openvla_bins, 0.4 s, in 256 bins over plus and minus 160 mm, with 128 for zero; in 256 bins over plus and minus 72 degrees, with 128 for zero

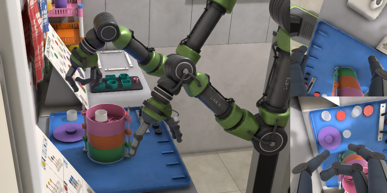R -208 -30 1311, -7 84 54, 99 -3 17, 16, tips 0 -29 145, 12 29 147, -12 -22 98. L 31 140 1112, -2 89 45, -84 23 -49, 126, tips 0 79 143, 12 -78 144, -12 -79 144. Base. Camera 761, 2 -89 -45

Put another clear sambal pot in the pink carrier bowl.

91 153 197 121 139 131 32 128 128 128 128 128 128 128 128 128 128 128 128 128 128 128 255 128 128 128 128 128 128 128 128 128 128 128 128
